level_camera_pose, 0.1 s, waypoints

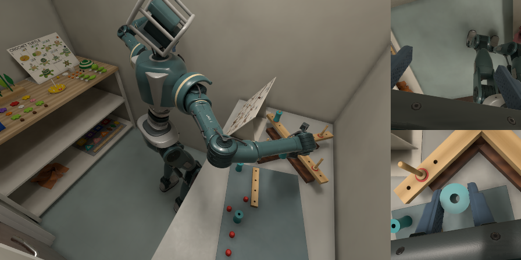R 403 676 540, 14 84 52, 96 1 -28, 32. L -177 514 1283, 0 100 1, 60 1 -80, 110. Base. Camera 865, 0 71 70, 100 0 0
R601669385514584552596501472032 L456629571500600501560501420110 B500500500

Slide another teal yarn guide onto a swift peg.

R621663399532585543580501440024 L456628571500600500561500421110
